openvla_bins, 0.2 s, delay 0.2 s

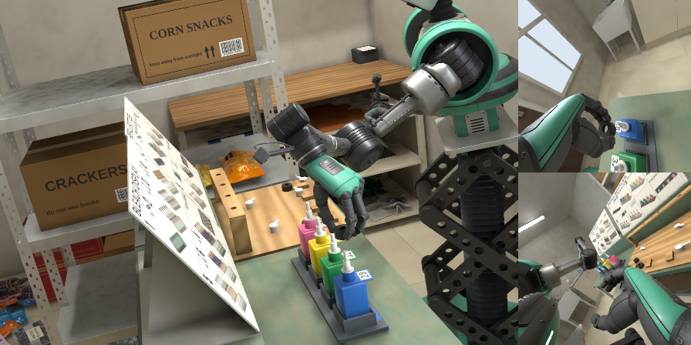R 372 -140 1715, 44 25 -86, -88 31 -36, 51, tips 15 14 124, 24 80 126, 6 80 125, -10 40 66, -21 39 60. L 153 105 1124, 18 92 34, -70 -12 70, 26, tips 15 -24 124, 24 -64 125, 6 -66 126, -10 -43 56, -22 -42 51. Base. Camera 707, -17 -92 -34

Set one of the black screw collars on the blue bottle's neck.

128 128 128 128 128 128 135 128 128 128 128 128 128 128 128 128 128 128 128 128 128 128 129 132 127 128 127 128 29 128 128 128 128 128 128 128 128 128 128 128 128 128 128 128 128 128 128
